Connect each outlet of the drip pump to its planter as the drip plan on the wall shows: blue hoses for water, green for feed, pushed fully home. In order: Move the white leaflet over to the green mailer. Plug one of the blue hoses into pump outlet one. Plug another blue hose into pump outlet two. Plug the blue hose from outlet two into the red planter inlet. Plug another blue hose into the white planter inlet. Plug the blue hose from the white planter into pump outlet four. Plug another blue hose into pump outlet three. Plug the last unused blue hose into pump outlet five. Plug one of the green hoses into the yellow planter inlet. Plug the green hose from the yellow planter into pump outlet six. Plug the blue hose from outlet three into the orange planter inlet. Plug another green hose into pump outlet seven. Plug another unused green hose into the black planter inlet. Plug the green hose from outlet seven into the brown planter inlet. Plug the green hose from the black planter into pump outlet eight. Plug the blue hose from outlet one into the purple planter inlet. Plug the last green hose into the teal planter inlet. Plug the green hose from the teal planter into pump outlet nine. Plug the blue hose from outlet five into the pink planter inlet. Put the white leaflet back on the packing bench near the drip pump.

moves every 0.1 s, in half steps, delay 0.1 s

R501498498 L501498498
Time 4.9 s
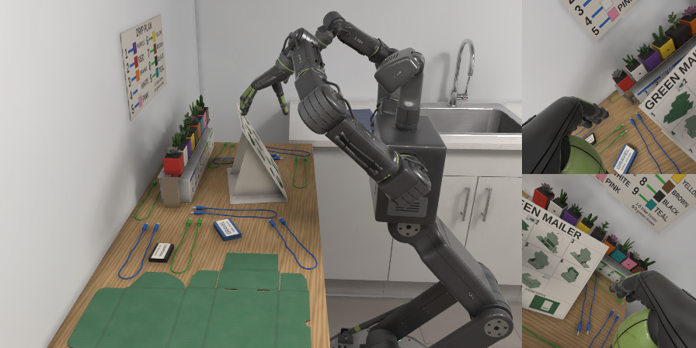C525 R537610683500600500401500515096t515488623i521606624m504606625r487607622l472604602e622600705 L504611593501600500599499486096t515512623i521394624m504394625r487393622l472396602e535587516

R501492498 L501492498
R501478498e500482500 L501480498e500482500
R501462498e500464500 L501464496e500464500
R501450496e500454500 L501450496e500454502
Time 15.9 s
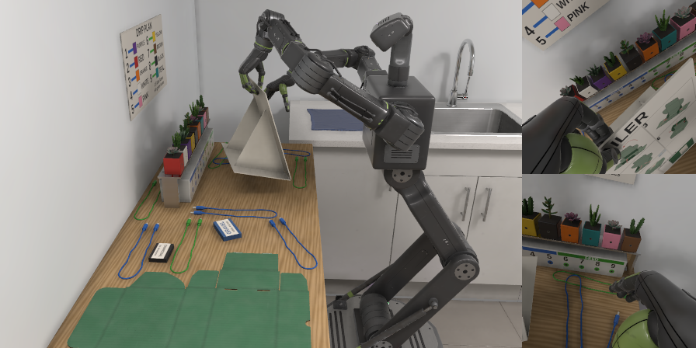C525 R514647718486591461406500534096t515488623i521606624m504606625r487607622l472604602e610608768 L499609647528596506596472499000t516458623i519445624m505447624r487451621l473448609e536579574

L505496495 B493518493
B489525490
B486532488
B484538485
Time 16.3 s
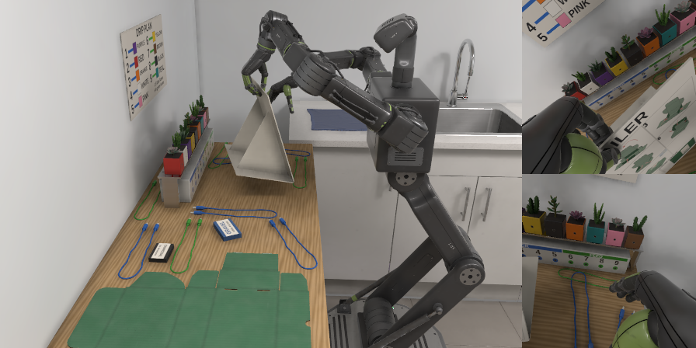C525 R520646710485591461407500536096t515488623i521606624m504606625r487607622l472604602e617608758 L503609639528596505596472496000t516458623i519445624m505447624r487451621l473448609e538579565

B481544483
B479549481
Lt500477489r500501499 B478553479
B476557477
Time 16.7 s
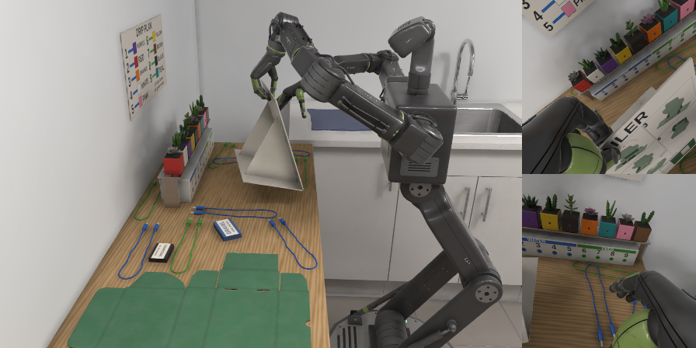C525 R531646694483591462409500542096t515488623i521606624m504606625r487607622l472604602e631608736 L511609624529596503595472491000t515458623i519445624m505447624r487450621l473448609e541579548

B475561476
B474564475
B473565474
B472566474
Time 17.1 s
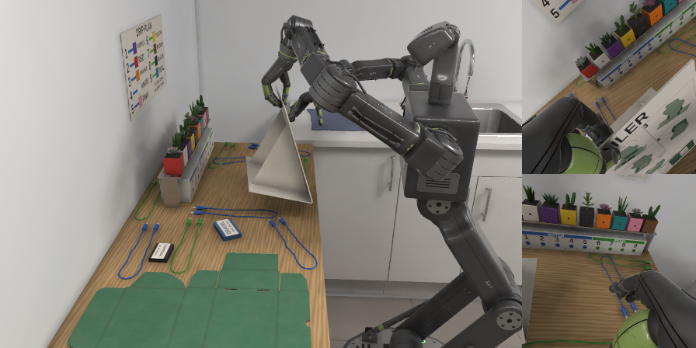C525 R545646672480591464412500548096t515488623i521606624m504606625r487607622l472604602e648608706 L519609603529596501594472483000t515458623i519445624m505447624r487450621l473448609e544579526

B473566475
B473565475
B474563475
B475561476
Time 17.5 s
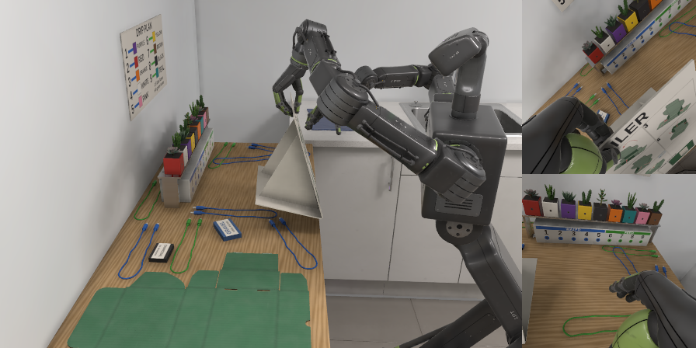C525 R557646648477591465416500555096t515488623i521606624m504606625r487607622l472604602e663608674 L526609582529596499593472476000t515458623i519445624m505447624r487450621l473448609e545579503

B476557478
B478553479
B480548481
B482543483
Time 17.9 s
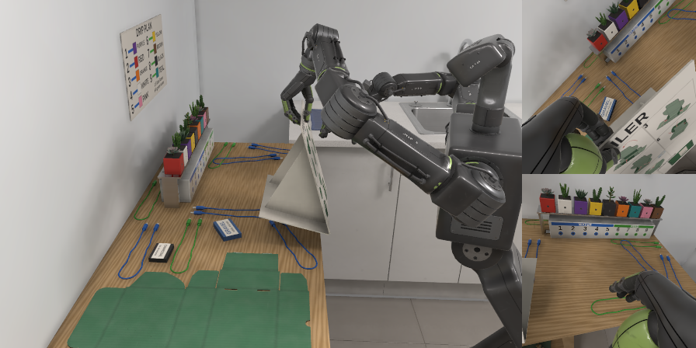C525 R566646627475591467420500560096t515488623i521606624m504606625r487607622l472604602e673608647 L531609563529596497591472470000t515458623i519445624m505447624r487450621l473448609e545579484

Li501515494r501502499 B484537485
B487531488
B490524491
Lt499477489i498513494 B493517493
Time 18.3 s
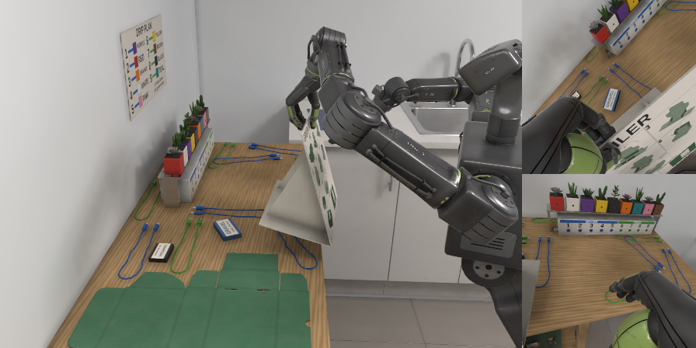C525 R571646615474591468423500563096t515488623i521606624m504606625r487607622l472604602e678608631 L533609552529596496590472467000t516459624i523446625m505447624r488449621l473448609e544579473

B496509496
hold
hold
hold
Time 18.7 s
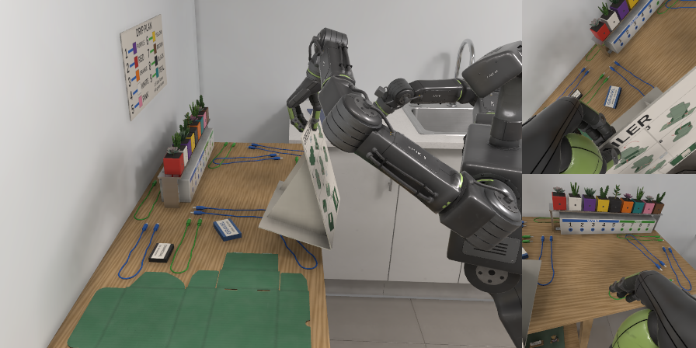C525 R571646613473591468423500564096t515488623i521606624m504606625r487607622l472604602e679608628 L533609551529596496590472466000t516459624i522446625m505447624r488449621l473448609e544579471

hold
hold
hold
hold
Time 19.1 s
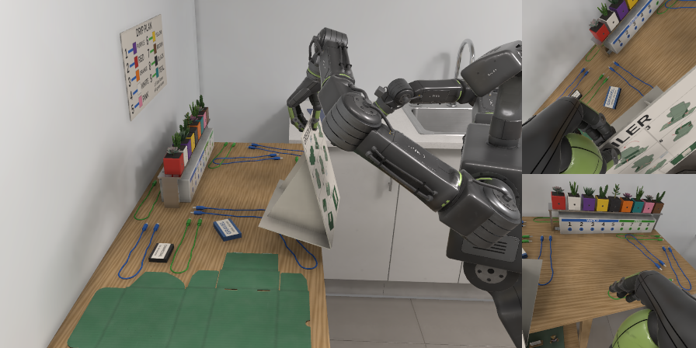C525 R572646613473591468423500564096t515488623i521606624m504606625r487607622l472604602e679608628 L533609551528596496590472466000t516459624i522446625m505447624r488449621l473448609e544579470

hold
hold
hold
L488496458500498500500
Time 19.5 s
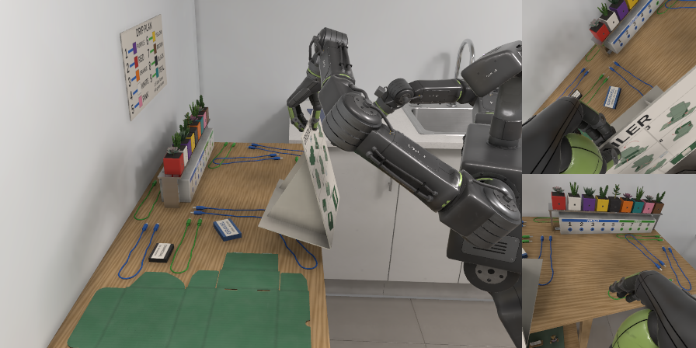C525 R572646613473591468423500564096t515488623i521606624m504606625r487607622l472604602e679608628 L533609551528596496590472466000t516459624i522446625m505447624r488449621l473448609e544579470

L473496418500496500500
L465496401500496500500
L467498403500496500500
L469498409500496500500e495510423
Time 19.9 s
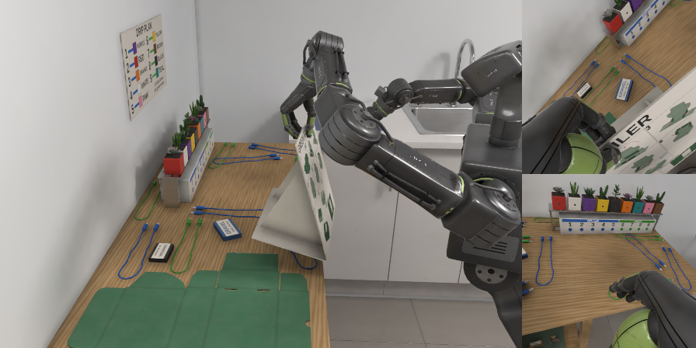C525 R571646613473591468423500564096t515488623i521606624m504606625r487607622l472604602e679608628 L526609533528596497591472469000t516459624i522446625m505447624r488450621l473448609e540582454

L469498411500496498500e501510424
L469496411500496498500
L471496408500494500500
L468496407
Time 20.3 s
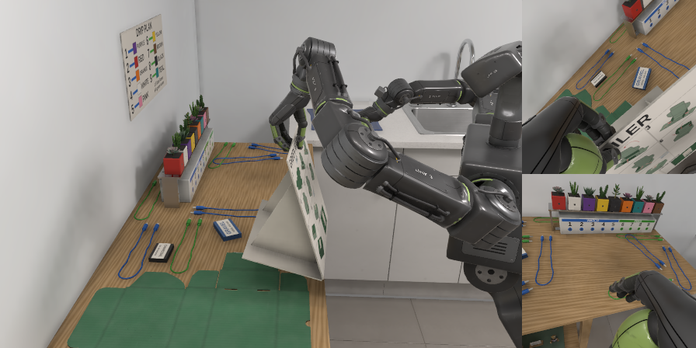C525 R572646613473591468423500564096t515488623i521606624m504606625r487607622l472604602e679609628 L519609514529596498592472472000t516459624i522446624m505447624r488449621l473448609e540585437

L468498405498496500500
L468498407498496500500t500477490i498514494
L469498409500496500500e517518439
L469498409500496500500e519516442
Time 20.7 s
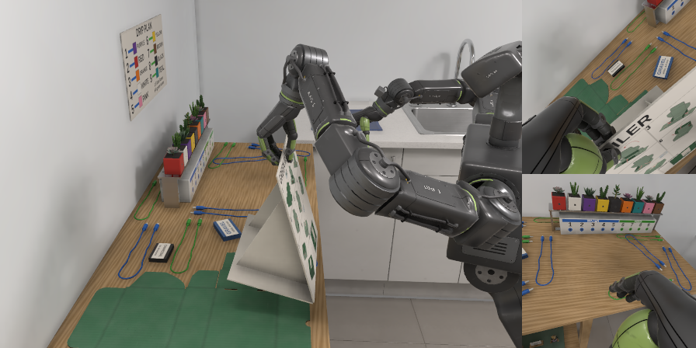C525 R571646613473591468423500564096t515488623i521606624m504606625r487607622l472604602e679609628 L512609494529596499593472475000t516459624i523446625m505447624r488449621l473448609e543590423

L469496409500494500500
L469498409
L469498409500496500500
L469498411498496500500
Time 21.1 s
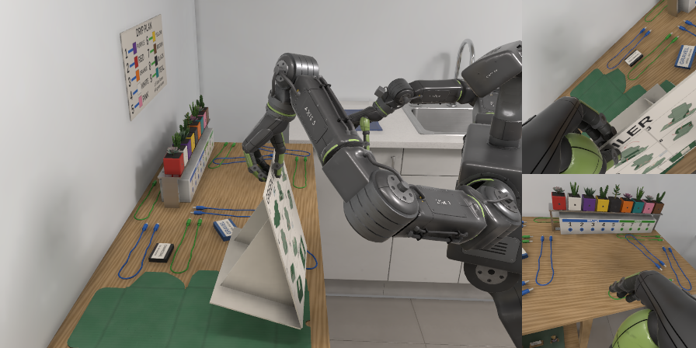C525 R571646613473591468423500564096t515488623i521606624m504606625r487607622l472604602e679609628 L505609474529596500593472478000t516459624i523446624m505447624r488449621l473448609e547595412

L469496411498494500500
L469498411e519512469
L469502413500496500500e520512471
L477516427500496500500t501476489m499505498
